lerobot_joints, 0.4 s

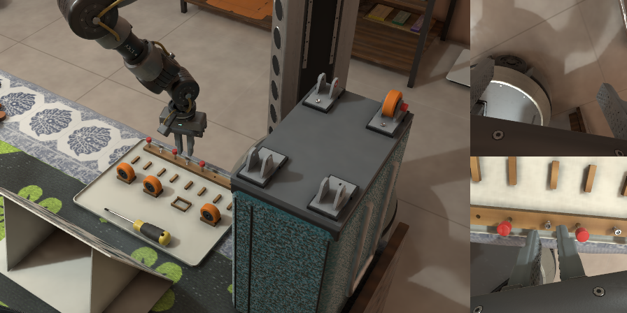R joints 31 69 -124 113 1 -42 -49, 98 -428 550, 0 -1 -100, -49 -87 1, 18. L joints 54 96 -122 123 -25 -26 11, 131 525 674, 0 -1 -100, 100 4 0, 110. Torso joints 674. Base. Camera 1200 -598 1560, -70 20 -68, 27 96 0
{"right_j1.pos": 31.2, "right_j2.pos": 68.6, "right_j3.pos": -123.9, "right_j4.pos": 113.3, "right_j5.pos": 0.7, "right_j6.pos": -41.8, "right_j7.pos": -49.1, "right_grip.pos": 16, "left_j1.pos": 54.1, "left_j2.pos": 96.1, "left_j3.pos": -122.0, "left_j4.pos": 122.6, "left_j5.pos": -25.1, "left_j6.pos": -26.1, "left_j7.pos": 10.8, "left_grip.pos": 100, "t1.pos": 673.5, "forward.pos": 0.0, "left.pos": 0.0, "turn_left.pos": 0.0}

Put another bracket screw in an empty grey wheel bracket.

{"right_j1.pos": 29.9, "right_j2.pos": 66.9, "right_j3.pos": -123.8, "right_j4.pos": 111.0, "right_j5.pos": 2.0, "right_j6.pos": -41.2, "right_j7.pos": -48.9, "right_grip.pos": 16, "left_j1.pos": 54.1, "left_j2.pos": 96.1, "left_j3.pos": -122.0, "left_j4.pos": 122.6, "left_j5.pos": -25.1, "left_j6.pos": -26.1, "left_j7.pos": 10.8, "left_grip.pos": 100, "t1.pos": 673.4, "forward.pos": 0.0, "left.pos": 0.0, "turn_left.pos": 0.0}
